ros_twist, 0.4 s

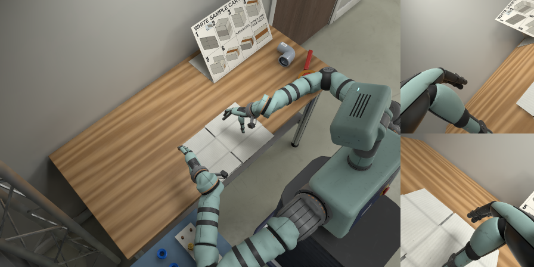R 515 33 118, -1 26 -97, 99 11 2, 81, tips 12 -11 103, 18 89 104, 4 90 105. L 497 298 191, 49 -9 -87, -85 15 -50, 81, tips 13 10 103, 18 -89 104, 3 -89 105. Base. Camera 6 628 1419, 38 -31 -87, -68 -74 -4

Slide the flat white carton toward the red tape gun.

right_twist: {linear: {x: -0.008, y: 0.202, z: -0.001}, angular: {x: 0.01, y: -0.01, z: -0.14}}
right_gripper: {position: 0.081}
right_thumb: {thumb_x: 0.000, thumb_y: 0.000, thumb_z: 0.000}
right_index: {index_x: 0.000, index_y: 0.000, index_z: 0.000}
right_middle: {middle_x: 0.000, middle_y: 0.000, middle_z: 0.000}
left_twist: {linear: {x: 0.000, y: 0.001, z: 0.000}, angular: {x: 0.00, y: 0.00, z: 0.00}}
left_gripper: {position: 0.081}
left_thumb: {thumb_x: 0.000, thumb_y: 0.000, thumb_z: 0.000}
left_index: {index_x: 0.000, index_y: 0.000, index_z: 0.000}
left_middle: {middle_x: 0.000, middle_y: 0.000, middle_z: 0.000}
cmd_vel: {linear: {x: 0.000, y: 0.000}, angular: {z: 0.000}}
